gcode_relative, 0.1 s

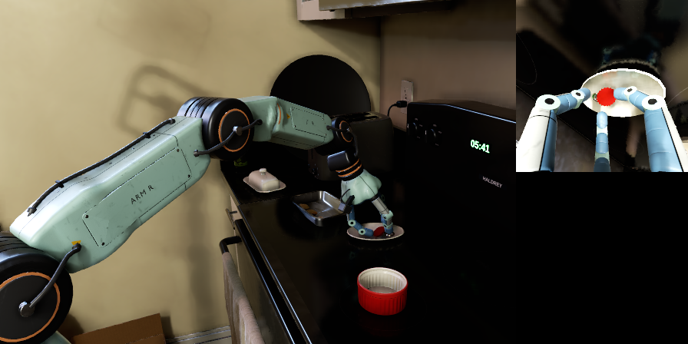R 712 -237 947, 20 -38 -90, 57 79 -21, 40, tips 0 -28 147, 25 14 147, -24 14 147. Camera -240 -519 1435, 79 51 -33, 52 -85 -8

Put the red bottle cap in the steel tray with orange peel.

G91 G1 X1.0 Y-1.3 Z0.0 A0.0 B0.0 C0.0 S40.0
